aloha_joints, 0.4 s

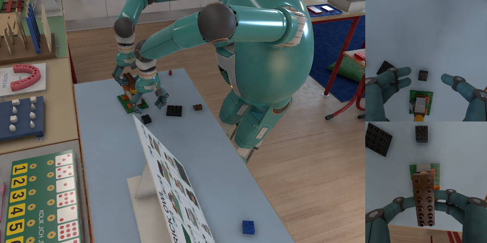R joints 92 40 -73 87 84 -85 56, 509 -63 101, -1 1 -100, 99 17 -1, 26, tips 0 -24 129, 12 19 130, -12 19 130. L joints 119 50 -116 100 -73 55 78, 476 128 102, -1 -1 -100, 97 24 -1, 55, tips 0 37 135, 12 -35 136, -12 -36 136. Torso joints 452. Base. Camera 664 995 804, -26 -71 -65, -95 32 3
[2.076, 0.871, -2.024, 1.753, -1.276, 0.958, 1.358, 0.44, 0.000, 0.037, 0.135, 0.012, -0.035, 0.136, -0.012, -0.036, 0.136, 1.606, 0.692, -1.281, 1.512, 1.473, -1.487, 0.982, 0.20, 0.000, -0.024, 0.129, 0.012, 0.019, 0.130, -0.012, 0.019, 0.130, 0.452, 0.000, 0.000, 0.000]

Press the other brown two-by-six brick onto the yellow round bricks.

[2.077, 0.871, -2.022, 1.749, -1.274, 0.960, 1.355, 0.44, 0.000, 0.037, 0.135, 0.012, -0.036, 0.136, -0.012, -0.035, 0.136, 1.572, 0.679, -1.297, 1.501, 1.441, -1.458, 0.979, 0.09, 0.000, -0.007, 0.121, 0.012, 0.004, 0.124, -0.012, 0.004, 0.124, 0.452, 0.000, 0.000, 0.000]
